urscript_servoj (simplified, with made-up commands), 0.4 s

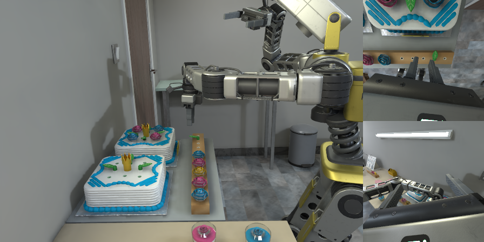R joints 81 47 -24 133 -98 65 19, 353 -71 1360, 57 82 -9, 80 -53 27, 110. L joints 90 6 -89 64 -93 91 65, 526 1 978, 4 1 -100, 12 -99 -1, 27. Torso joints 427. Base. Camera 114 1044 1344, 38 -87 -31, -92 -38 -5
right: servoj([1.4217, 0.8221, -0.4191, 2.3156, -1.7020, 1.1290, 0.3368])
right: rq_move(0)
left: servoj([1.5680, 0.0994, -1.5461, 1.1114, -1.6266, 1.5808, 1.1348])
left: rq_move(192)
set_torso([0.427])
set_base([0.000, 0.000, 0.0000])

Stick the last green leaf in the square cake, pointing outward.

right: servoj([1.4206, 0.8224, -0.4182, 2.3158, -1.7011, 1.1280, 0.3358])
left: servoj([1.4784, -0.0772, -1.5511, 0.8845, -1.5940, 1.5559, 1.3068])
